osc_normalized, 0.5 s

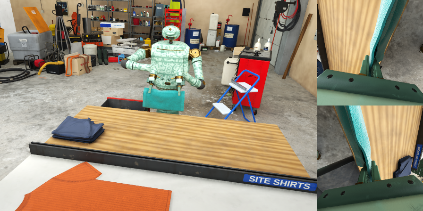R 508 -109 1004, 50 -10 -86, 86 1 50, 9. L 507 143 1005, 50 12 -86, -87 -1 -50, 8. Base. Camera 2331 242 1697, -91 -13 -40, -16 99 3

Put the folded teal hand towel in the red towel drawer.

[0.000, 0.000, 0.000, 0.000, 0.000, 0.000, 0.92, 0.000, 0.000, 0.000, 0.000, 0.000, 0.000, 0.90, -0.138, -0.494, 0.004]
